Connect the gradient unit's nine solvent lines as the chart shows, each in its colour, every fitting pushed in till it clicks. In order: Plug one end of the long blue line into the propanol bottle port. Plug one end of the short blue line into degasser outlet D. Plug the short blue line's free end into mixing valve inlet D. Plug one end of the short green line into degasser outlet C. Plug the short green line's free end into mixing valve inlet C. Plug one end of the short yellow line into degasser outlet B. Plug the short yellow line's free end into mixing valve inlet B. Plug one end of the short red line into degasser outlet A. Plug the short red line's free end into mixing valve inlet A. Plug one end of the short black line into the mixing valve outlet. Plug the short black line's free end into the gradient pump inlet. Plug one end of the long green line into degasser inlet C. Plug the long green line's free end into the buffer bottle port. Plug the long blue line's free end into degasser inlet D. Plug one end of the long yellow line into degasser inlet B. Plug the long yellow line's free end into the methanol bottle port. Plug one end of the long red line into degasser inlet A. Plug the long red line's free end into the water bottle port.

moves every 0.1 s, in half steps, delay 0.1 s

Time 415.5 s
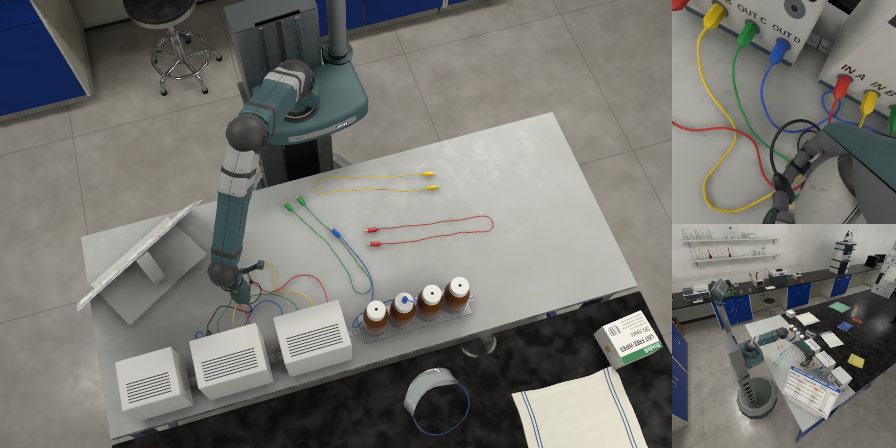C566 R422969420504572570501570428003t518535606i518559608m507545562e437855470

hold
hold
hold
hold
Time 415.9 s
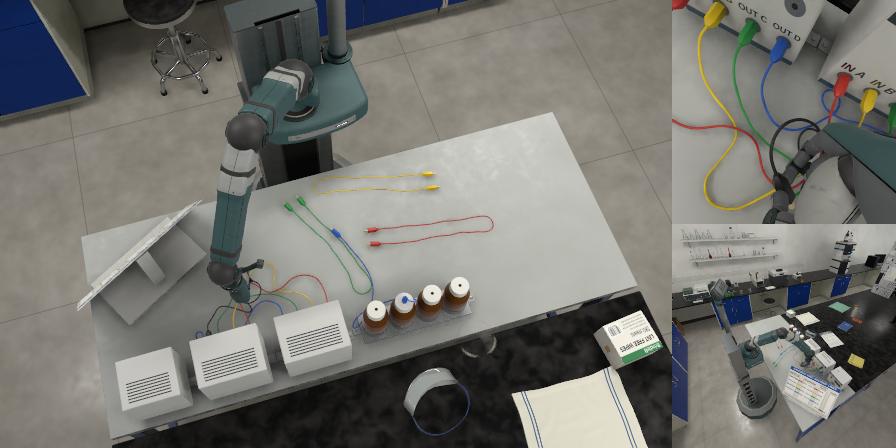C566 R422969421504572569501569428003t518535606i518559608m507545562e436855470

hold
R483496491494480499500
R464492481486460499500
R450488474482446502500
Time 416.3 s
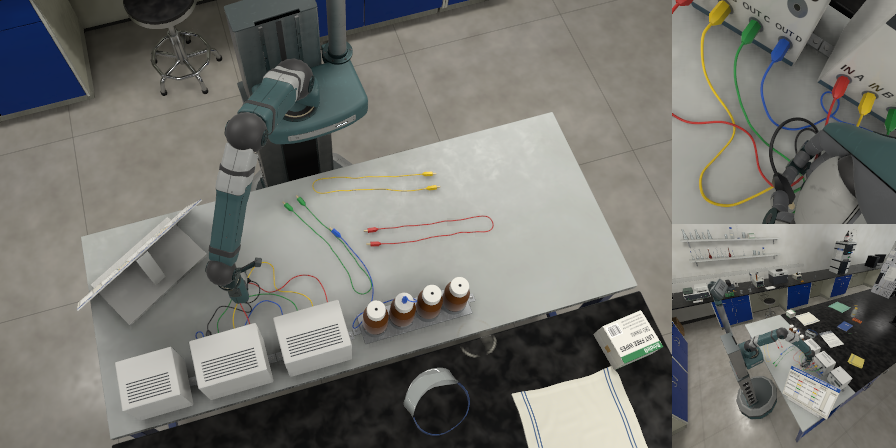C566 R419968419498574567508567427003t518535606i518559608m507545562e436855470

R447488472482442504500t500511494i503488493
R445488473480438506500t501514492i503486492
R443488473481438508500t502516491i502485491
R445490473483438512500t503518489i501483489
